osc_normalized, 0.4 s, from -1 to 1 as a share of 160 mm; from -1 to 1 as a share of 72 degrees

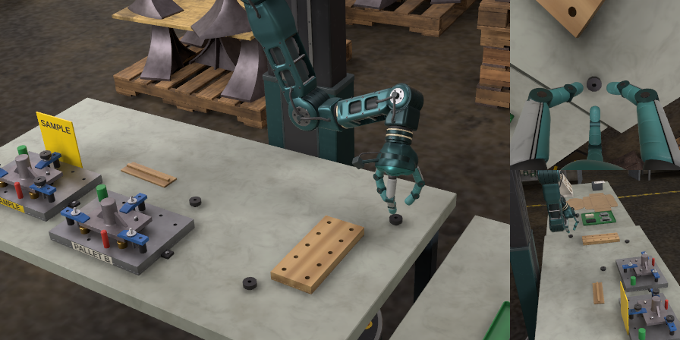R 144 393 63, 0 0 -100, -98 -21 0, 43, tips 0 -30 152, 26 15 153, -26 15 153. Base. Camera 1514 1020 1080, -68 -51 -52, -56 82 -8

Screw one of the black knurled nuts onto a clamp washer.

[0.006, -0.001, -0.194, 0.000, 0.000, 0.000, 0.42, 0.000, 0.000, 0.000, 0.000, 0.000, 0.000, 0.000, 0.000, 0.000, 0.000, 0.000, 0.000]
